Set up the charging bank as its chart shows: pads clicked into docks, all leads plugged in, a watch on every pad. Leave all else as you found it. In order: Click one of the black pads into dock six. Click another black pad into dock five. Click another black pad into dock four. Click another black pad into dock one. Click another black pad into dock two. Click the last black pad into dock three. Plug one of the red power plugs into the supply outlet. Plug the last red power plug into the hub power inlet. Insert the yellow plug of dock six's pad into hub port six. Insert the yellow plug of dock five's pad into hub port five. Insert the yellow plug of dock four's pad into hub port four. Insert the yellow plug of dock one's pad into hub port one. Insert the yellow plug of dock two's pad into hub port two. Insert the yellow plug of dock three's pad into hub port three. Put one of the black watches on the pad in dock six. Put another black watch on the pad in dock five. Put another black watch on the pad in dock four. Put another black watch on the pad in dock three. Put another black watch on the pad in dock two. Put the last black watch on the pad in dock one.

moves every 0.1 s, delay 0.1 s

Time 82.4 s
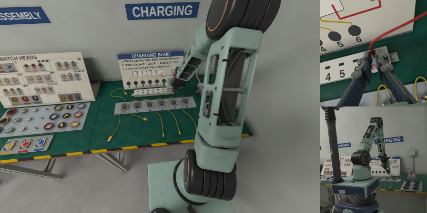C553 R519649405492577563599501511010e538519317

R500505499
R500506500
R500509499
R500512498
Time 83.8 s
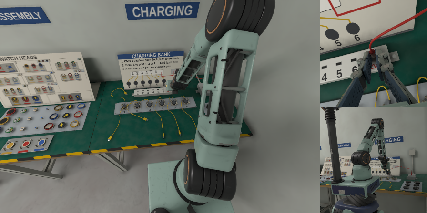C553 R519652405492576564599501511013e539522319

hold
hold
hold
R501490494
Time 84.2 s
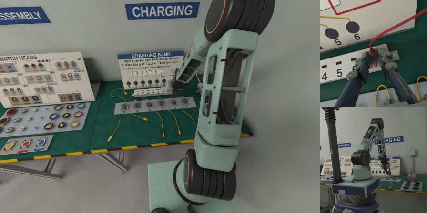C553 R519651405492577563599501511022e538521319

R503478486500500500525
R505470478497500499500
R509470472492500499500
R514477465485499497500
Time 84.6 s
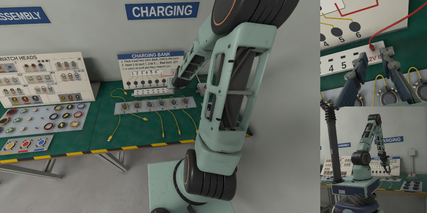C553 R521642397492579561599501511035e537515310

R520484460478499496500
R521488457474499496500
R524491455471499495500
R526495454470499494500
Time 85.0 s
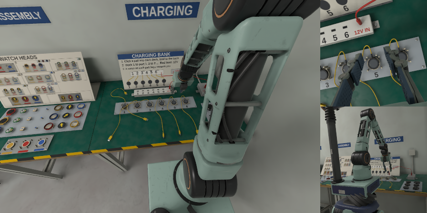C553 R529635379496594533599500513048e531507296

R526498453470500494500
R526502452469500494500
R526506453469499494500
R526511454469499495500
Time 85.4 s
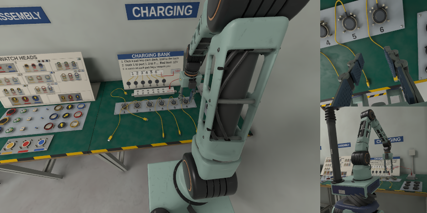C553 R540634359503599489599498514048e529508299

R525514455470499495500
R524517456471499496500
R523519456471499496500
R522520460473499496500
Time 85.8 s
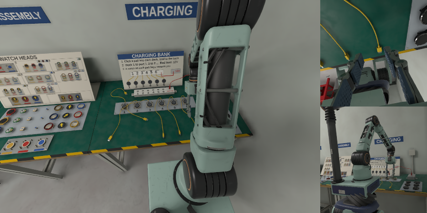C553 R551640339509585448599499516048e530517314

R518520466477499496500
R513521476484499497500e497532530
R507519488492499499500
R502511495497500499500
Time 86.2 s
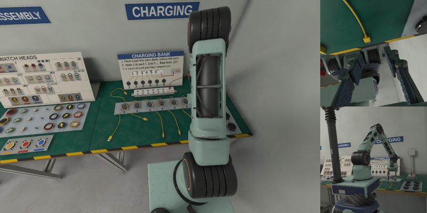C553 R558649327513565425598500518048e530531329

hold
R500500500
hold
R499501501500500500478
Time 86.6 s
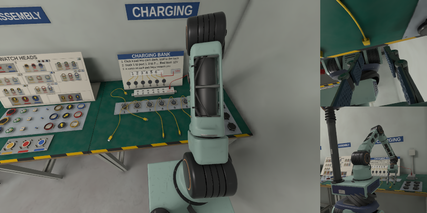C553 R558651326514564425598500517048e530534332

R497504502500503500500
R494507503500506501500
R495509502500505501500
R497510501500503500500
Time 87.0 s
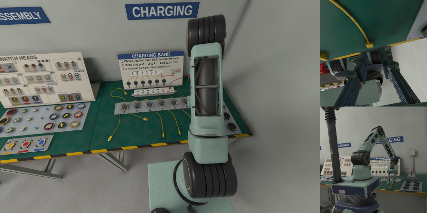C553 R556653327509564424599500512025e530536333

R498509500
R499508500
R500507500
R500507500
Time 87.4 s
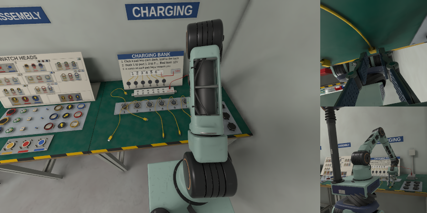C553 R556657327508564424599500511026e531539335

hold
hold
R500502500501500500490
R500502500501500500490
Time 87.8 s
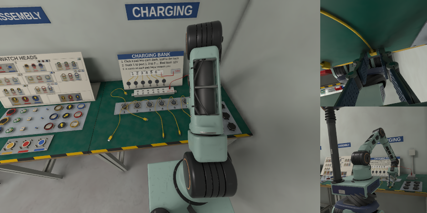C553 R556658327508564424599500510025e531540336

R500502500500500500490
R501502500500500500481
R501501500
hold
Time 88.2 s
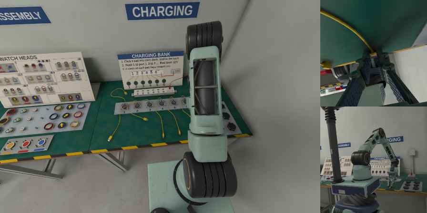C553 R556658327508564424599500510015e531540336

hold
hold
hold
hold
R499487503503500500500
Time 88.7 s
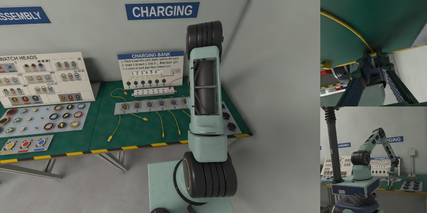C553 R556658327508564424599500510014e531540336

R496473507507500500500
R492460512511500501500
R489455517513500502500
R485456524516500502500
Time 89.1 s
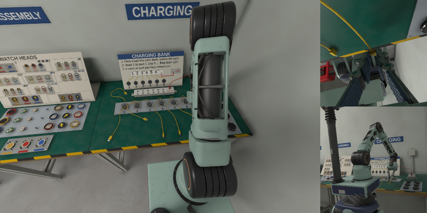C553 R553645331507574433599500510014e530529327

R481460529519500503500
R477465534521501503500
R476470537522501503500
R474473541524500503500
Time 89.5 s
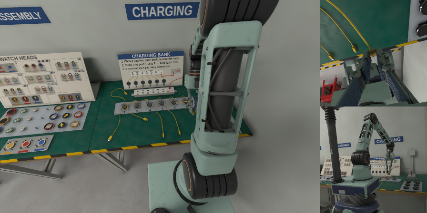C553 R544628344504591458599500510014e529513308

R473477542525500503500
R472482543525500503500
R471488545525500504500
R470496546525500504500
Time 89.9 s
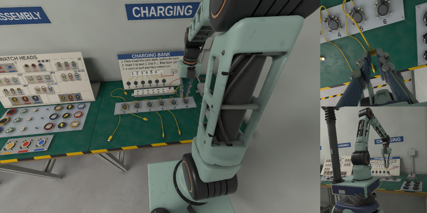C553 R533619363500600493599501510014e528506294

R470502546526500503500
R470508546525500503500
R472513544524500503500
R472518544523500503500
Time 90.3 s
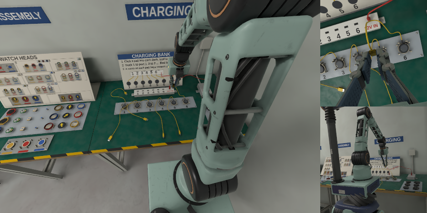C553 R520621383496596529599501510014e527504290

R473519541522500503500
R478523533519500502500
R484528525515500502500
R490530515510500501500
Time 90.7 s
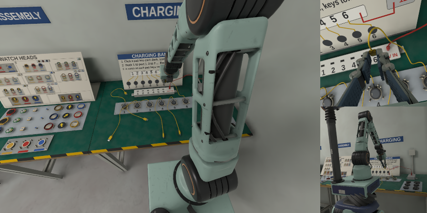C553 R509630399493583556599501510014e522508298

R496530507507500501500
R499527502
R500523500502500500500
R501514499
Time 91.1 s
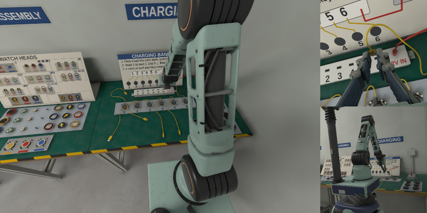C553 R507641403492577563599502510014e521514309

hold
hold
R500500500
R500502500
